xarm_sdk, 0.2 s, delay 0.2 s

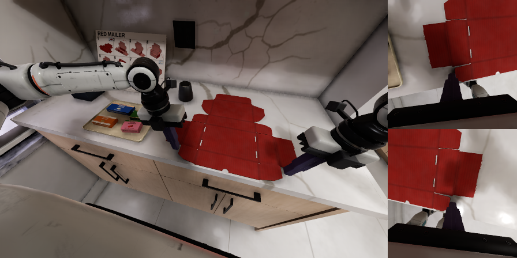R 398 -217 958, 0 18 -98, 2 -98 -18, 0. L 390 161 958, 0 -17 -98, 2 -98 17, 0. Base. Head 16 48. Camera 146 22 1346, 65 19 -74, 28 -96 0
right.set_servo_cartesian([398.0, -217.3, 957.9, -169.7, 0.0, 1.2])
right.set_gripper_position(0)
left.set_servo_cartesian([389.5, 161.1, 958.3, 170.0, 0.0, 1.4])
left.set_gripper_position(0)
base.move(0.0, 0.0, 0.0)
head.move(16.0, 47.8)

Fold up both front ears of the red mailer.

right.set_servo_cartesian([398.3, -227.3, 935.6, -164.7, 0.0, 1.2])
right.set_gripper_position(3)
left.set_servo_cartesian([389.3, 170.2, 936.6, 165.0, 0.0, 1.3])
left.set_gripper_position(3)
base.move(0.0, -0.2, 0.0)
